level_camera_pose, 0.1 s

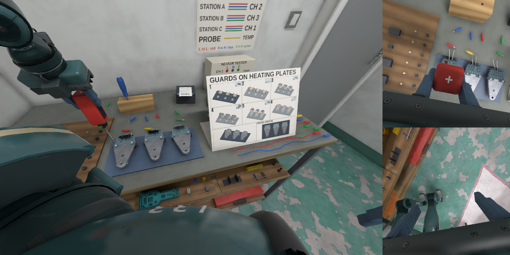R 434 338 36, 0 100 0, 87 0 -49, 110. L -304 203 322, -8 93 36, 97 -1 25, 42. Base. Head 29 43. Camera 447, 0 68 73, 100 0 0
R608585259500600500587500451110 L424551331492593536597499525042 B500500500 E500500

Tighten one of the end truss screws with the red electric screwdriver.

R609585259 L424552331492593536597499525030
